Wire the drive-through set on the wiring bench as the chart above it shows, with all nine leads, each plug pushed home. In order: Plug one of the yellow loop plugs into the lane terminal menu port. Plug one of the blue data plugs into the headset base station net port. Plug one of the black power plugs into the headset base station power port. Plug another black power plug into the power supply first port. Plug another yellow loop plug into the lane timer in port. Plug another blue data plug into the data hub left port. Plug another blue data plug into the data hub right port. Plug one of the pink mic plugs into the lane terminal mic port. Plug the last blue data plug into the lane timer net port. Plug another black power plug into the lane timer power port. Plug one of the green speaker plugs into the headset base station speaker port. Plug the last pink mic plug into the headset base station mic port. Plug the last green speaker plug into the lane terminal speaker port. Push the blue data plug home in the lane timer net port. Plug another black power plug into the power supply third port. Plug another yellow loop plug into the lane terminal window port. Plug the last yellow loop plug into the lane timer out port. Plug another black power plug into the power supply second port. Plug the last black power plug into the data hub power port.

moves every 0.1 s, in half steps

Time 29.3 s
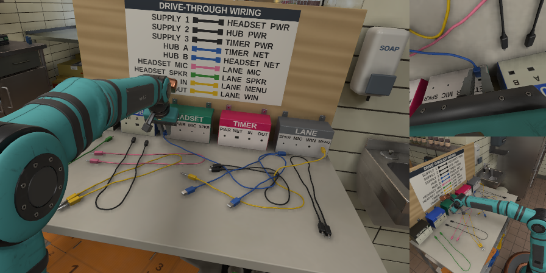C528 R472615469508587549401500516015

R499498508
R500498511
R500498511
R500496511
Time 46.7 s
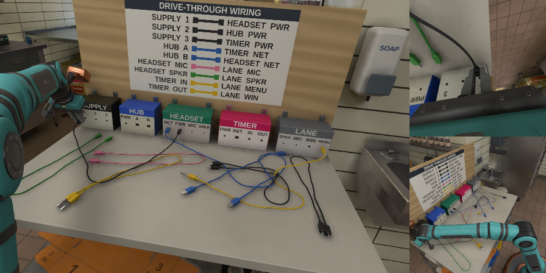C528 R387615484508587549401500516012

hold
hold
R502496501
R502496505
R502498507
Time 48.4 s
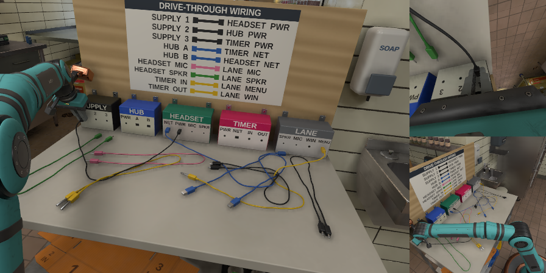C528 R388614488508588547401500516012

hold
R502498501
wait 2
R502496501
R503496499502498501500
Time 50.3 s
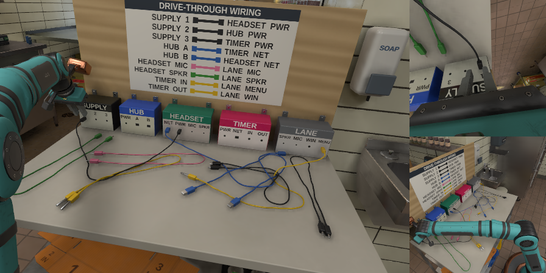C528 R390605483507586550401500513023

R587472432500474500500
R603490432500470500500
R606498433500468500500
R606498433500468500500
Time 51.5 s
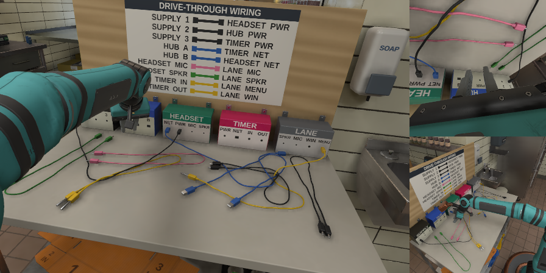C528 R446602447478586545410500456026

R604500432500468500500
R604500432500468500500
R605498431501468498500
R607498431499468497500
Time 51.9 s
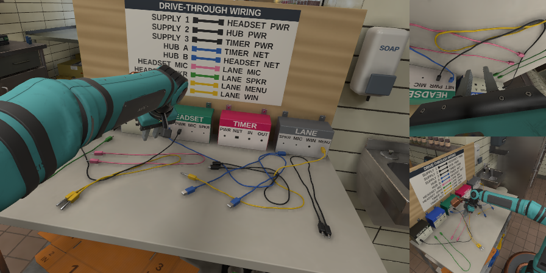C528 R465603435469586541421500439026

R607500431498468499500
R606506433498468499500
R604512434498468499500
R596526438498468499500
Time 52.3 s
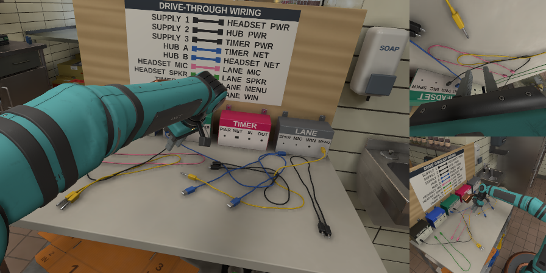C528 R485604422461586534435501424026

R585540444498470499500
R563548457498476499500
R540544472499482497500
R518528486
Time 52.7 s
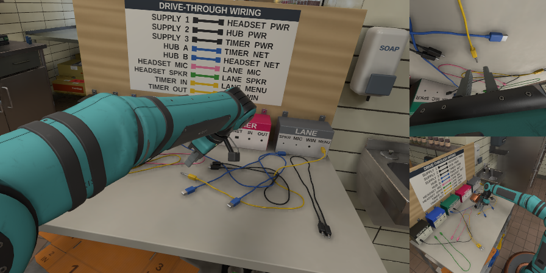C528 R498611414456586527448501414026

hold
hold
R499498497498500499500
hold
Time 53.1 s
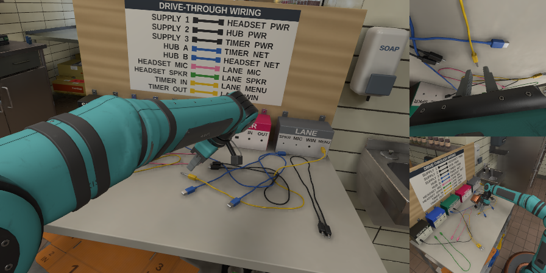C528 R499613414457586526450501414026

hold
hold
hold
R496496499
R494496500
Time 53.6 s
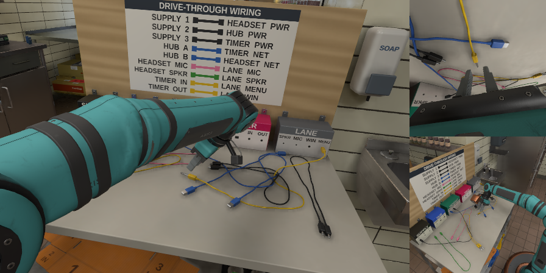C528 R498613414457587525450500414026

hold
hold
R499498497
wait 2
R498510499
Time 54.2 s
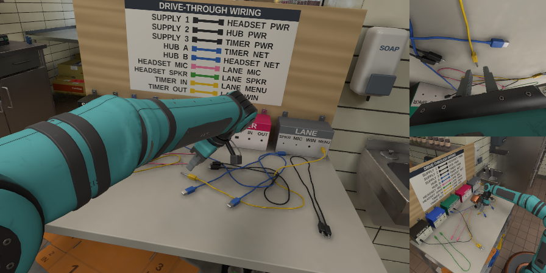C528 R498613414457587525450500414026

R500522500500502500500
R500538500
R500546500500502500497
R500542500500502500500
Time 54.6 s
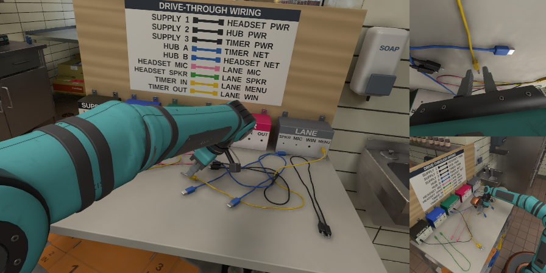C528 R498621414457587526449500414023

R500534500
R500518500501502498500
hold
hold
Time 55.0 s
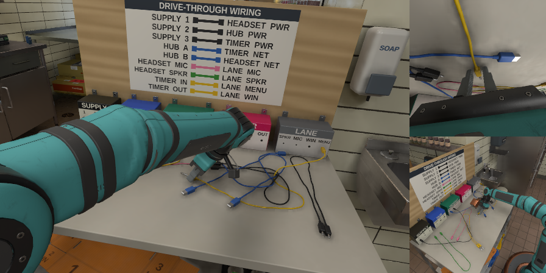C528 R499624415458587526448500415023

hold
R499498497500500500477
hold
hold
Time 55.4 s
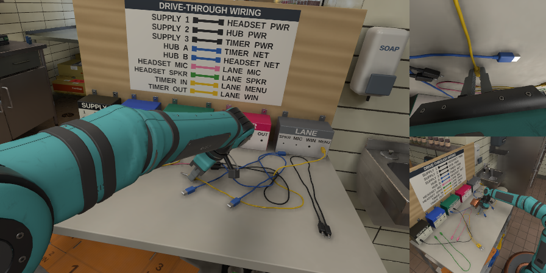C528 R499624415458587526448500415012

hold
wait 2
R500478500500502500500
R504456501500504500500
R509424505500508500500
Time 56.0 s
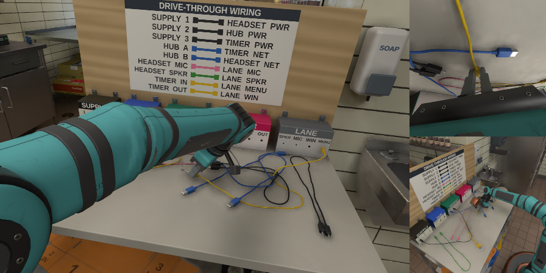C528 R499620415458587527446500416012

R520404510502514501500
R540404524502528501500
R563420537500544500500
R580452549500556500500
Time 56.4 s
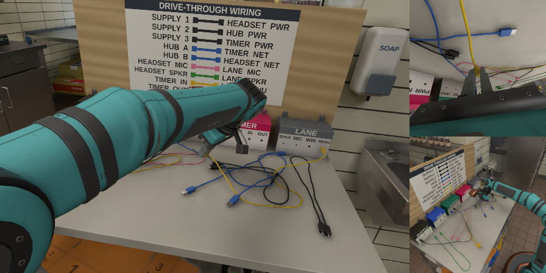C528 R508604420464587534431499428012

R590478555501562498500
R594492557503564499500
R597496556503564499500
R597498556503566499500
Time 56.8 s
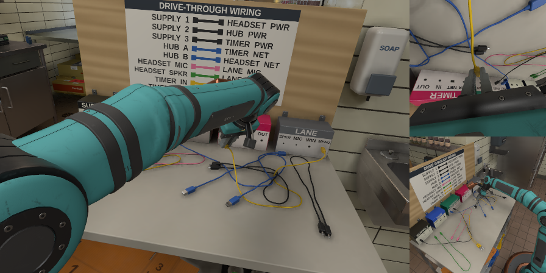C528 R525603431479587546408499461012

R596500557501566498500
R594504561501564496500
R589514565501562496500
R572534570501552498500
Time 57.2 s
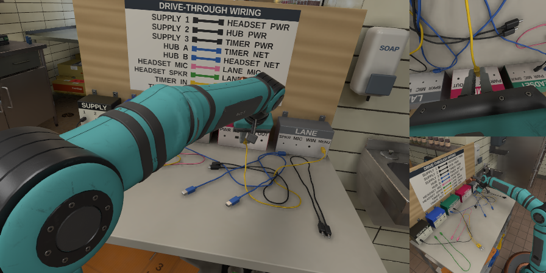C528 R542605442499587550400499500012

R551550568501540498500
R530554556501526498500
R513544539501514498500
R503522520501506498500
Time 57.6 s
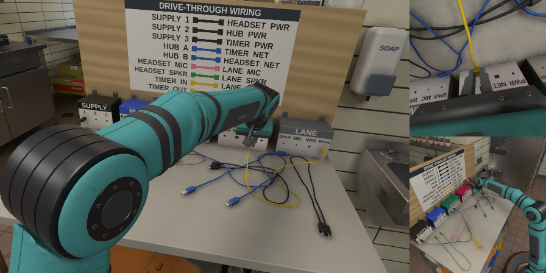C528 R548614452507587549401500515012

R499508508
hold
hold
R499498497
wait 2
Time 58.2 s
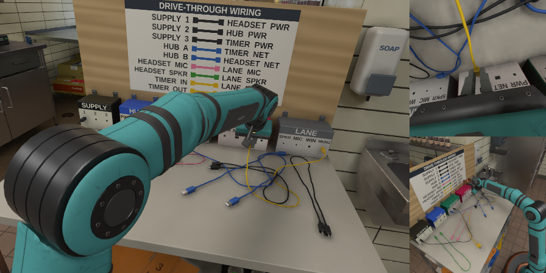C528 R548615453508587549401500516012

hold
R497496501504500500500
R500498506509502499500
R500498511
R500498511505500498500
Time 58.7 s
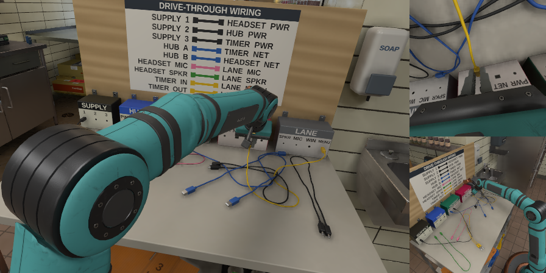C528 R548615454508585552401500516012

R500498513
R500496511
R500496511
R500496511
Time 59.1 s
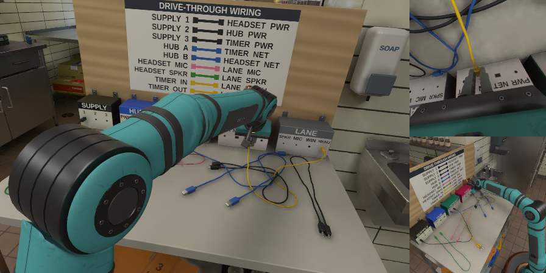C528 R548615457509584553401500516012

R500496511
R500496511
R500496511
R500496513
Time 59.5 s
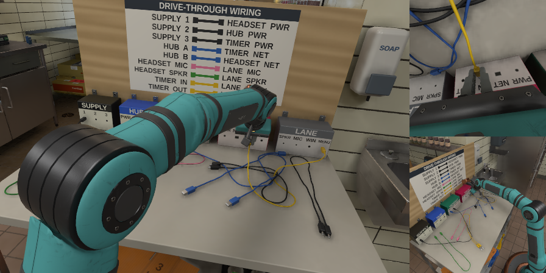C528 R549615459509585553401500516012

R501496513
R501496513
R501496515
R501496515
